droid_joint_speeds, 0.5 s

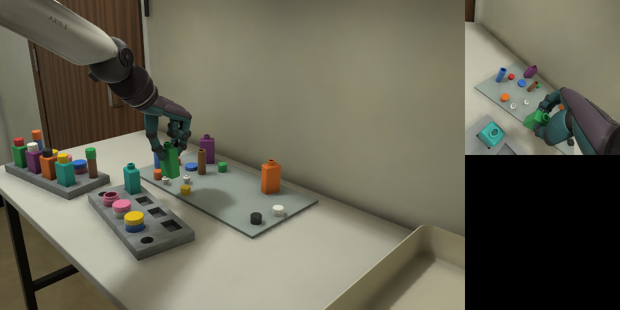R joints -21 14 -15 108 -10 20 18, 559 67 114, 4 -2 -100, 100 -2 4, 19, tips 15 29 124, 24 63 125, 6 63 125, -10 42 56, -22 42 51. Torso joints 632. Base. Camera 32 -572 430, 70 61 -37, 66 -75 1

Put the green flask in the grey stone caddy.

[-0.29, -0.37, -0.50, 0.56, -1.34, -0.20, 1.26, 0.95, 0.000, 0.000, 0.000, 0.000, 0.000, 0.000, 0.000, 0.000, 0.000, 0.000, 0.000, 0.000, 0.000, 0.000, 0.000, 0.000, 0.000, 0.000, 0.000]
